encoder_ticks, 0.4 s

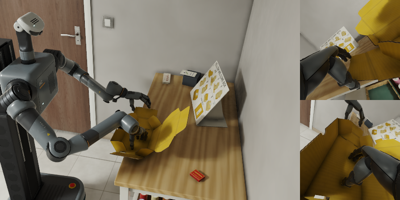R joints 44 31 -48 91 66 -61 -22, 587 4 799, 2 0 -100, 31 95 0, 72, tips 16 3 124, 28 91 125, 6 94 124, -17 94 121. L joints -3 57 -28 114 -16 -39 76, 577 299 830, 48 2 -88, -88 -7 -48, 82, tips 17 5 123, 28 -94 125, 6 -94 125, -17 -94 121. Torso joints 602. Base. Camera 752 -1263 1870, -7 85 -53, 99 12 6
2552,2404,1499,3079,2799,1351,1801,72,16,3,124,28,91,125,6,94,124,-17,94,121,2020,2695,1730,3341,1863,1602,2910,82,17,5,123,28,-94,125,6,-94,125,-17,-94,121,602,0,0,2048

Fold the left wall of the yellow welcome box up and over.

2542,2400,1493,3063,2802,1364,1784,78,17,0,124,28,93,125,6,94,124,-17,95,121,2067,2593,1710,3440,1730,1330,2929,76,17,-2,124,28,-95,125,6,-94,125,-17,-95,121,601,0,0,2048
